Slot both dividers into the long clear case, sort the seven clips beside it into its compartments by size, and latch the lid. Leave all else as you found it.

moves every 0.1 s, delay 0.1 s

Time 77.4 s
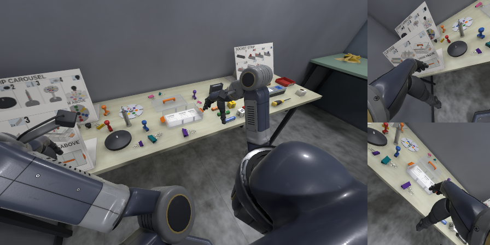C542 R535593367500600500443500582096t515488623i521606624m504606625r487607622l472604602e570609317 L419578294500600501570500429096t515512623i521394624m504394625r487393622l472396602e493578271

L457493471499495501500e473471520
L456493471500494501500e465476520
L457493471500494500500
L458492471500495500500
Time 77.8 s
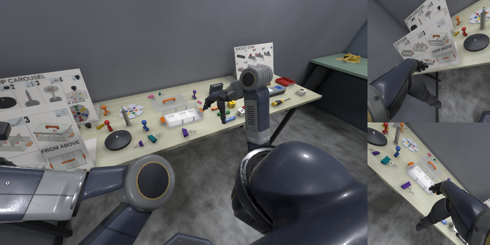C542 R535593367500600500443500582096t515488623i521606624m504606625r487607622l472604602e571609317 L398575280501600500576499435096t515512623i521394624m504394625r487393622l472396602e478561281

L459493472500495501500
R500499498 L462493474500495501500e460482508
L469495478500496501500e468484504
L479496484500497501500
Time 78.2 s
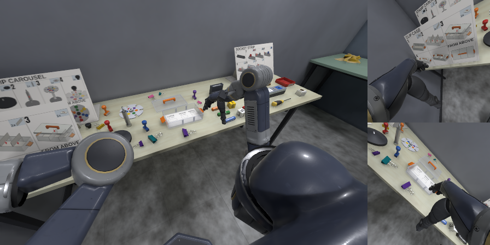C542 R535593367500600500443500582096t515488623i521606624m504606625r487607622l472604602e571609317 L382573270500600500581500441096t515512623i521394624m504394625r487393622l472396602e461553285

L489498491
L496499497
hold
hold
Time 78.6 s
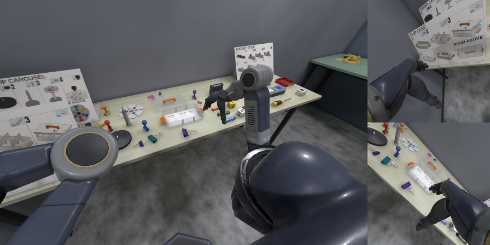C542 R536593367500600500443500582096t515488623i521606624m504606625r487607622l472604602e571609317 L379572268500600500581500442096t515512623i521394624m504394625r487393622l472396602e458552285

hold
hold
L500500498
L500500497
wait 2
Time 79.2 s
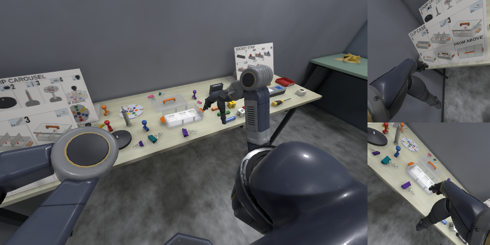C542 R535593367500600500443500582096t515488623i521606624m504606625r487607622l472604602e571609317 L379572267499600500581500442096t515512623i521394624m504394625r487393622l472396602e458552285

hold
R500497499 L499497498
R500492499e500493500 L499492498e499492500
R499484498e499485499 L500485499e500485500
R499478498e499479500 L500479499e500479500
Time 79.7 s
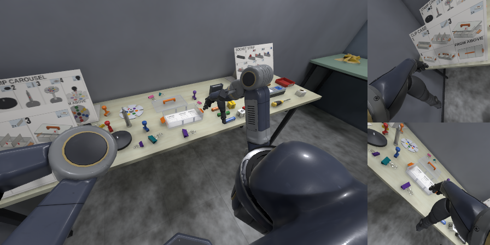C542 R536593367500600500443500582096t515488623i521606624m504606625r487607622l472604602e571610317 L379572267500600500581500442096t515512623i521394624m504394625r487393622l472396602e457552285

R500474498e500476503 L500475498e499477500
R500474499e501476503 L500475498e498477500
R500476499e500477502 L500477498e499478500
R500478499e499479500 L500479499e500479500
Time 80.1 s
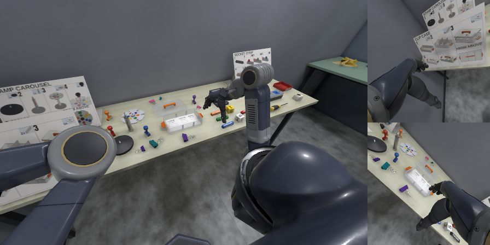C542 R535591367500600500443500582096t515488623i521606624m504606625r487607622l472604602e571609318 L379570267500600500581500442096t515512623i521394624m504394625r487393622l472396602e457552285

R500478498e499479500 L500479499e500479500
R499478498e500479500 L500479498e499479500
R499478498e500479500 L500478498e499479500
R500478499e500479500 L499478498e499479500
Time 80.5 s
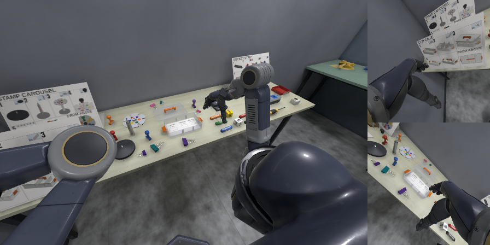C542 R535591367500600500443500582096t515488623i521606624m504606625r487607622l472604602e571608318 L379570267500600500581500442096t515512623i521394624m504394625r487393622l472396602e457551285

R500479499e500480499 L499480498e500480500
R500484498e499484496 L500485498e501482500
R500492498e499491496 L500492499
hold
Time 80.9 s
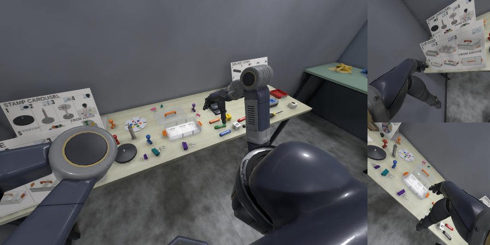C542 R535593367500600500443500582096t515488623i521606624m504606625r487607622l472604602e571609317 L379572267499600500581500442096t515512623i521394624m504394625r487393622l472396602e457552285

hold
hold
hold
hold
B502501500
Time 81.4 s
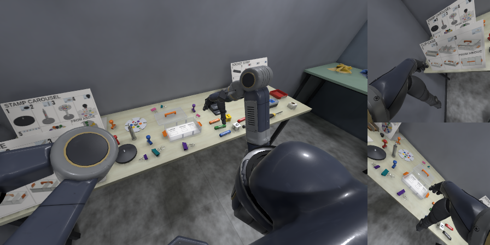C542 R536593367500600500443500582096t515488623i521606624m504606625r487607622l472604602e571609317 L379572267499600500581500442096t515512623i521394624m504394625r487393622l472396602e457552285

B507504498
B513507496
R497499500 B520511494
B527514493
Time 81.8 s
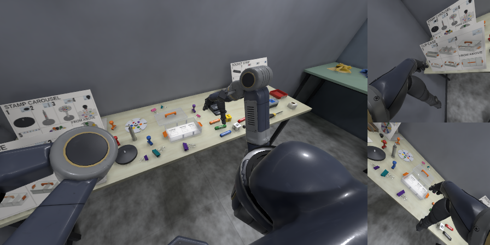C542 R535593367500600500443500582096t515488623i521606624m504606625r487607622l472604602e568609318 L378572268499600500581500442096t515512623i521394624m504394625r487393622l472396602e455552286

B534517492
B539520490
B543523488
B547525487
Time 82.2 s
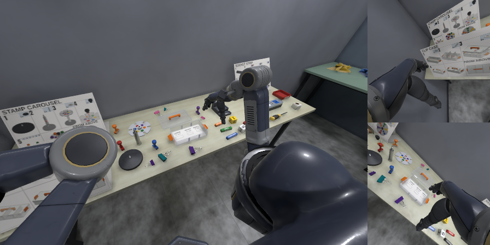C542 R535593367500600500443500582096t515488623i521606624m504606625r487607622l472604602e568609318 L379572268499600500581500442096t515512623i521394624m504394625r487393622l472396602e455552286

B551527487
B555528486
B557529485
B558530485
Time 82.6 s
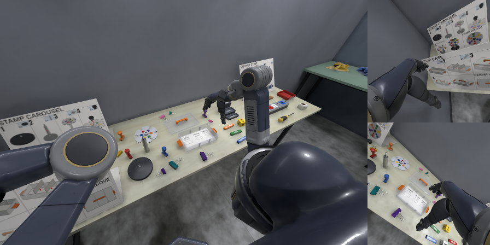C542 R535593367500600500443500582096t515488623i521606624m504606625r487607622l472604602e568609319 L379572268499600500581500442096t515512623i521394624m504394625r487393622l472396602e454552287

B559531485
B559531485
B557530485
B555528485
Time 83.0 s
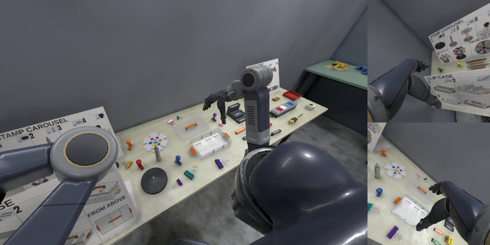C542 R536593367500600500443500582096t515488623i521606624m504606625r487607622l472604602e568609318 L379572268500600500581500442096t515512623i521394624m504394625r487393622l472396602e455552287

B553527486
B550526487
B546524488
B541521489
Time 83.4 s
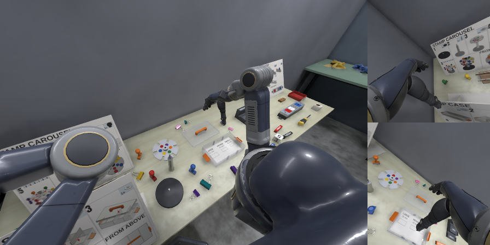C542 R536593367500600500443500582096t515488623i521606624m504606625r487607622l472604602e569609318 L379572267500600500581500442096t515512623i521394624m504394625r487393622l472396602e456552286

B535519490
B529516492
B524512494
B517509496
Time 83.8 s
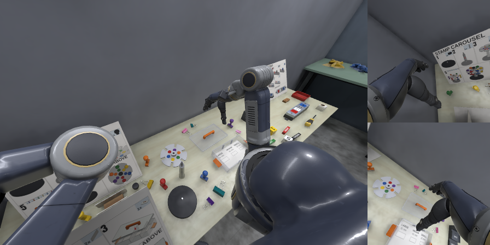C542 R536593367500600500443500582096t515488623i521606624m504606625r487607622l472604602e571609317 L379572267500600500581500442096t515512623i521394624m504394625r487393622l472396602e457551285

B510506497
hold
hold
hold
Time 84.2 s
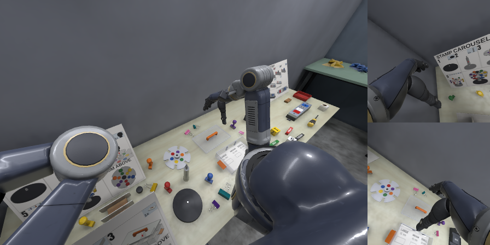C542 R536593367500600500443500582096t515488623i521606624m504606625r487607622l472604602e572609317 L379572267500600500581500442096t515512623i521394624m504394625r487393622l472396602e458551284

hold
hold
L498501499
hold
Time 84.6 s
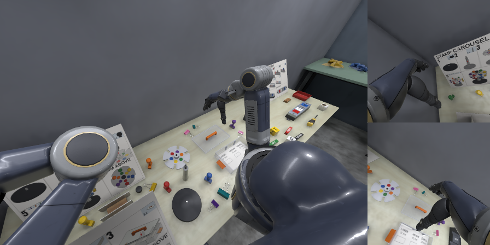C542 R535593367500600500443500582096t515488623i521606624m504606625r487607622l472604602e571609317 L379572268500600500581500442096t515512623i521394624m504394625r487393622l472396602e457552285

hold
hold
hold
hold
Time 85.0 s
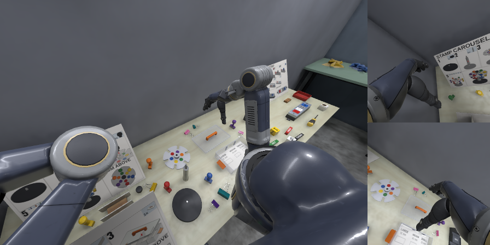C542 R536593367500600500443500582096t515488623i521606624m504606625r487607622l472604602e571609317 L379572267499600500581500442096t515512623i521394624m504394625r487393622l472396602e457552285

Rr500498500
Ri501500500m501500500r500475500l501490505
Ri502500500m502500500r501445484l504460505
Rr502440459l507438484
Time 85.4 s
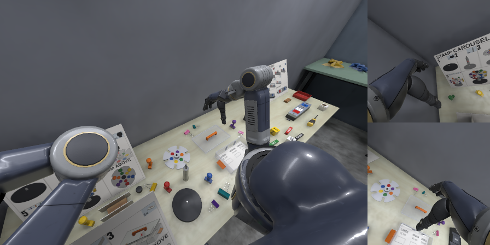C542 R536593367500600500443500582096t515488623i522605624m505606625r488579621l473590608e571609317 L379572267500600500581500442096t515512623i521394624m504394625r487393622l472396602e457552285

Ri502500500r503461446l506447457
Rr501487461l503475456
Rr501499483l500497472
Rr500500496l500501493
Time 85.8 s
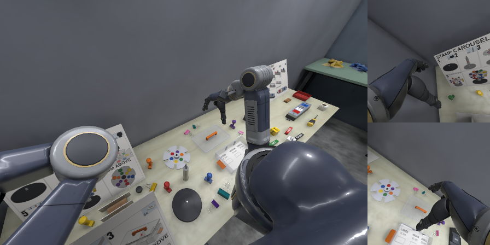C542 R535593367500600500443500582096t515488623i524605624m506606625r490540567l478538564e571609317 L379572267499600500581500442096t515512623i521394624m504394625r487393622l472396602e457552285

R498500498500499500500t500505501i500492501m500495500l501501496
R494501495500496500500t500512501i500485501m500488500r500500499l501500498e504499498
R489504491500491500500i500486501m500488500e509499494
R482508487500484500500t500513500i500489500m500488500l500500499e511499492
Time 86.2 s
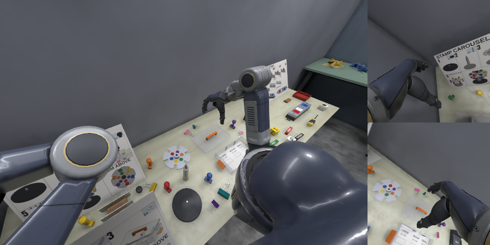C542 R533594365500600500438500578081t515498624i524592626m506596625r490540566l479539560e573609316 L379572267500600500581500442096t515512623i521394624m504394625r487393622l472396602e457552285

R475511483500479500500t500513500i500489500m500488500e511500492
R471512480500476500500t500514500i500489500m500488500e511499493
R470512479500475500500t500513500i500489500m500488500e511497494
R470513479500475501500t500511500i500488500m501488500e510495496
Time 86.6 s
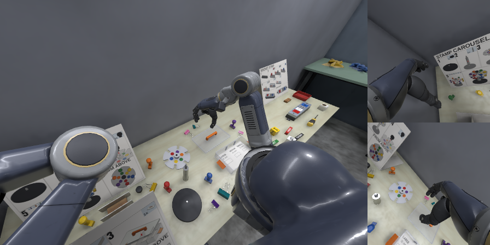C542 R521600358501600500415501552052t515513624i524579626m506582625r490540566l479539560e578608313 L379572267499600500581500442096t515512623i521394624m504394625r487393622l472396602e457552285

R470513479500475501500t500510500i500487500m501488500e509493499
R470513480500475501500t500509500i500494500m500488500e504494503
R470513480500474501500t500509500i500494500m500495500e494499507
R469513479500474500500t500503500m500495500e487503510
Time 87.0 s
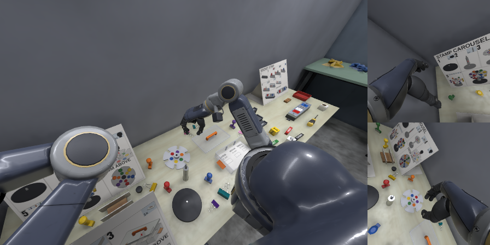C542 R508606349500600500401500516028t515525624i524568626m506568625r490540566l479539560e579606314 L379572267499600500581500442096t515512623i521394624m504394625r487393622l472396602e457552285

R469513479500475500500t500503500e484503511
R469513479500475501500t500502499i500498499m500497499e483502511
R470513479500475501500t501508498i499496498m500495498r500500498l500500498
R470513480500475500500t500501500i500501500m500499500r500501500l501500500
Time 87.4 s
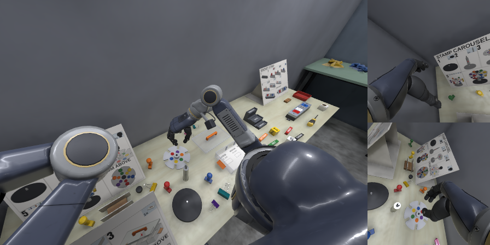C542 R495612341500600500403500478020t515529624i524563625m507565625r490540566l479539559e572607319 L379572267499600500581500442096t515512623i521394624m504394625r487393622l472396602e458552285

R470514480500475500500m500501501r500500501l500500501
R470514480500475501500r500500501l500500501
R470513479500475501500
R470513479500475500500
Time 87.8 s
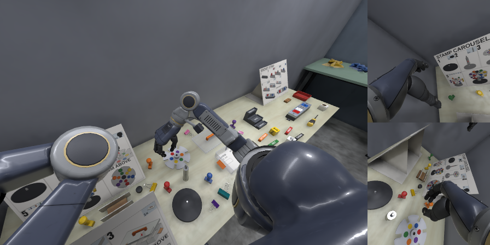C542 R483617333500600499416500446022t515528624i524565626m507565625r490540566l479539560e564606324 L379572267499600500581500442096t515512623i521394624m504394625r487393622l472396602e458552285

R470513479501475500500e471492516
R470513480501475501500e469491515
R470513480500475501500e466492513
R470513479500475500500
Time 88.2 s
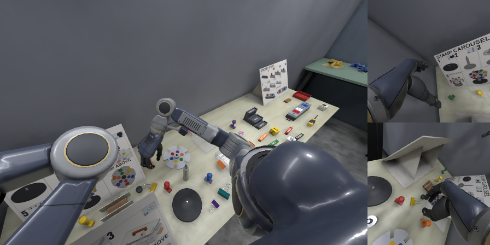C542 R470623325500600500442500418022t515528624i524566626m507565625r490540566l478539560e551603330 L379572267499600500581500442096t515512623i521394624m504394625r487393622l472396602e458552285

R470513480500475500500
R471513480500475500500
R471513479500475501500
R470513479500475501500
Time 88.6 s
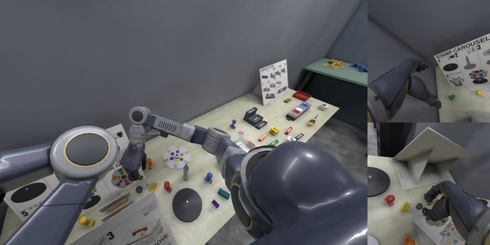C542 R457629316501600500477500403022t515528624i524566626m507565625r490540566l478539560e533600334 L379572267499600500581500442096t515512623i521394624m504394625r487393622l472396602e458552285

R470513480500475500500
R471513480500475500500e452484493
R471513480500475501500
R471513480501475501500
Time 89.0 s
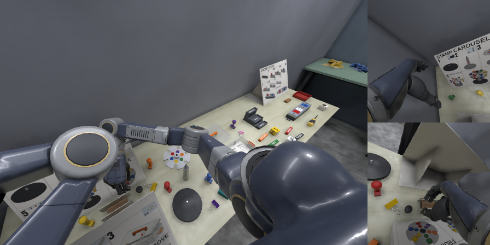C542 R442636307500600499520499402022t515528624i524566626m507565625r490540566l478539560e507593330 L379572267499600500581500442096t515512623i521394624m504394625r487393622l472396602e458552285

R471513480501475501500
R472513481500476501500
R476513483500479500500
R485514489500488500500
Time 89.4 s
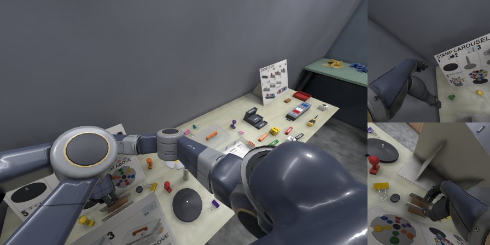C542 R430642299501600499554499416022t515528624i524566626m507565625r490540566l478539560e487587318 L379572267500600500581500442096t515512623i521394624m504394625r487393622l472396602e458552285

R495514496501495501500
R501509500
hold
hold
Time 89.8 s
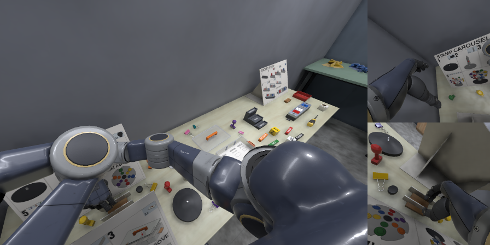C542 R428646298500600500557500418022t515528624i524566626m507565625r490540566l478539560e484587315 L379572267500600500581500442096t515512623i521394624m504394625r487393622l472396602e458551285

hold
hold
hold
hold
R502499498
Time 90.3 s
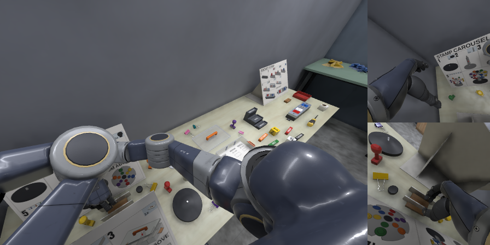C542 R428646298500600500557500418022t515528624i524566626m507565625r490540566l478539560e484587315 L379572267500600500581500442096t515512623i521394624m504394625r487393622l472396602e458551285

hold
hold
R501501500
R502507501
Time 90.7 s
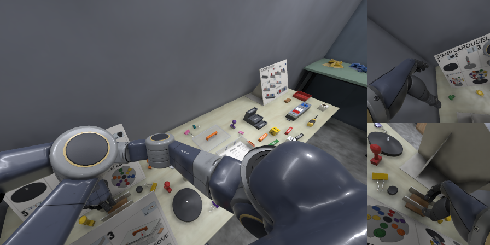C542 R428646298500600500557500418022t515528624i524566626m507565625r490540566l478539560e484587315 L379572267500600500581500442096t515512623i521394624m504394625r487393622l472396602e458551285

R503514502
R503517502
R502515501t500504500i500495500m500495500
R501509500t500505500
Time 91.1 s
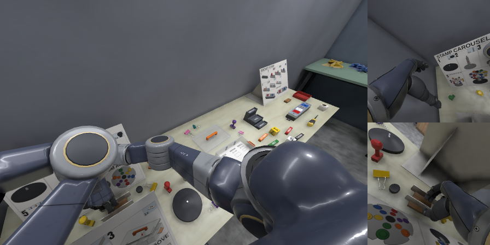C542 R429652299500600500557500418022t515528624i524566626m507565625r490540566l478539560e484589313 L379572267500600500581500442096t515512623i521394624m504394625r487393622l472396602e458551285

R501504499t500505500i500494500m500494500
Rt500504500i500494500m500494500
R502500499t500504500i500494500m500494500
R502500500t500504500i500494500m500494500
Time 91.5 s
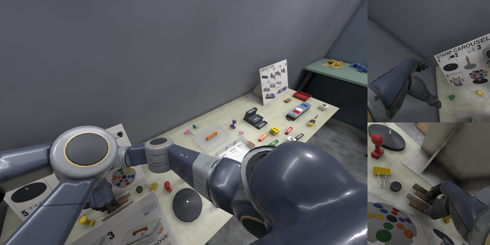C542 R429654299500600500557500418010t515533624i524559626m507559626r490540566l478539560e484590313 L379572267500600500581500442096t515512623i521394624m504394625r487393622l472396602e458551285

Rt500504500i500494499m500494499
Rt500504500i500495499
R501499499t500504500m500497500
R501498499t500506498i499498499m499498499
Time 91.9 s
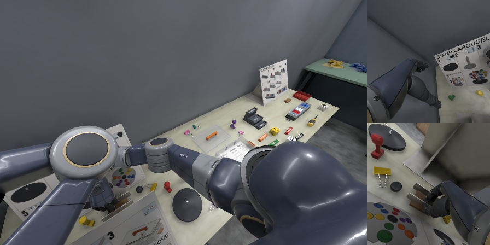C542 R429655299500600500557500418000t515537625i524552625m507552625r490540566l478539560e484590313 L379572267500600500581500442096t515512623i521394624m504394625r487393622l472396602e458551285

R501491499t501512495i498495498m499495497r500500497l501500497
R501483499t502517493i497492497m499492495e500491506
R502477500t502515494r500500497
R503474501i498491497m499492496r500500497l501500497
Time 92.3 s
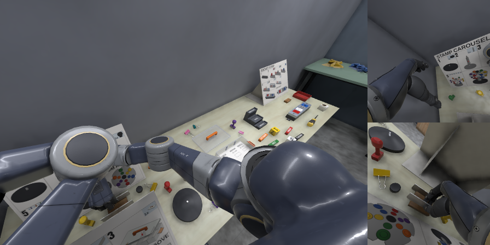C542 R429650299500600500557500418000t515539624i523552625m506552625r490540563l479539557e485587315 L379572267500600500581500442096t515512623i521394624m504394625r487393622l472396602e458552285

R509474502499503500500t501515494r500500497
R517476506499508500500r500500497
R531479511499513499500r500500497l500500498
R542482516499518499500e552509535
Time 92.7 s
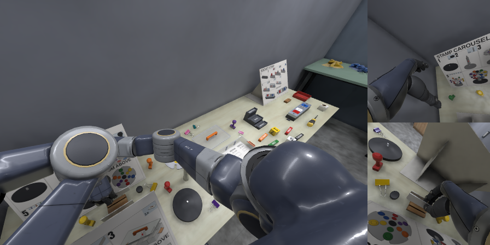C542 R434639301500600500550500414000t515539624i524551625m505551625r490540560l479539555e495589325 L379572267500600500581500442096t515512623i521394624m504394625r487393622l472396602e458552285

R547483518499521500500r500501497l500500498e560504535
R549483518499521500500e563498530
R549482518499521499500e564499522
R548482518499521499500r499501499l500501499e563504512
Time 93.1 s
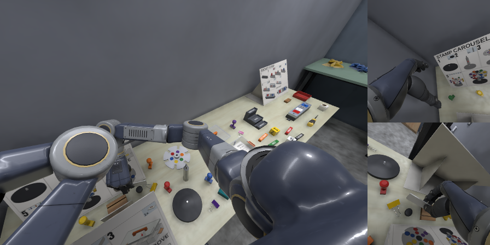C542 R454632309499600499522499402000t515539624i524551625m505551625r491541557l479539552e523590337 L379572267500600500581500442096t515512623i521394624m504394625r487393622l472396602e458552285

R547483518499521499500e562505505
R547482518499522500500e564495502
R548483518499522499500r500502499l500501499e564493497
R548482518499521499500e560497489
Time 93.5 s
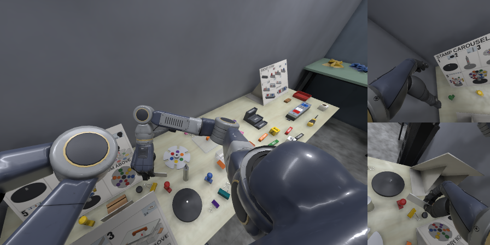C542 R472625316499600498493498400000t515539624i524551625m505551625r490541557l479540552e544590339 L379572267500600500581500442096t515512623i521394624m504394625r487393622l472396602e458551285

R548482517499520500500e555500483
R547482517499521500500e556492480
R547483518499521500500e555485477
R547484518499521500500e549488473
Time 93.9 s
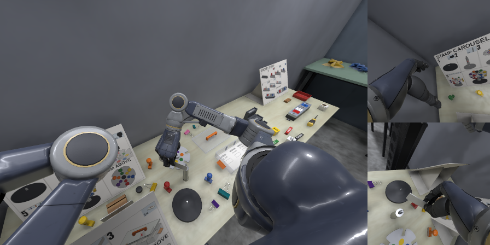C542 R495616325498600497458496409000t515539624i524551625m505551625r490543556l478541551e577586329 L379572267500600500581500442096t515512623i521394624m504394625r487393622l472396602e458552285

R548487518499520500500e543493469
R549491518499518500500e541485467
R549498518500515499500e534486468
R548505519500513499500e525497469
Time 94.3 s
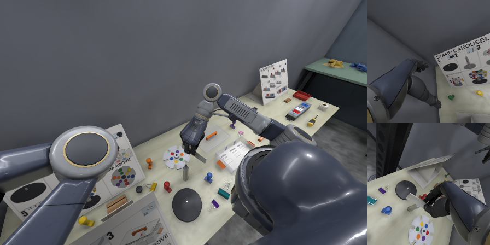C542 R517612334496600497434495425000t515539624i524551625m505551625r490543556l478541551e595582314 L379572267500600500581500442096t515512623i521394624m504394625r487393622l472396602e457552285

R547512519500509500500e517505473
R546518518500506500500e512506477
R544523517500505499500e510498483
R543525517500504499500e509492488
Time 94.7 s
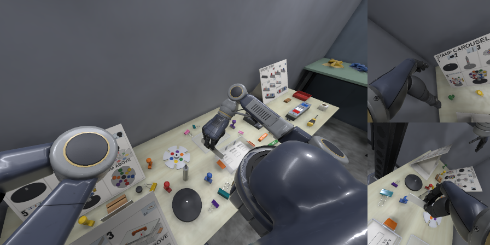C542 R537618342495600497424494435000t515539624i524551625m505551625r490543556l478541551e601583303 L379572267500600500581500442096t515512623i521394624m504394625r487393622l472396602e457552285

R543525517500503499500e506495492
R543525516500503500500e502500496
R543525516501503500500e500502498
R541525516501503499500e498503502
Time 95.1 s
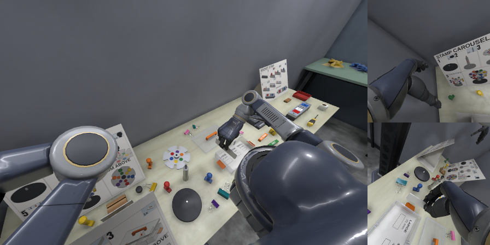C542 R554628349495600496421494439000t515539624i524551625m505551625r490543556l478541551e603582301 L379572267500600500581500442096t515512623i521394624m504394625r487393622l472396602e457552285

R537523515500503499500e497501505
R531520512
R519517507501501499500i498491496m500493497l500501500
R507515502
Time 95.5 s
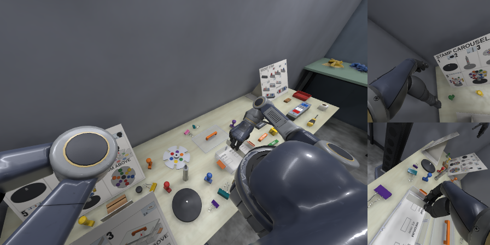C542 R571639356495600496419494442000t515539624i524551625m505551625r490543556l478541551e602583302 L379572267499600500581500442096t515512623i521394624m504394625r487393622l472396602e457552285

R501509499
hold
hold
hold
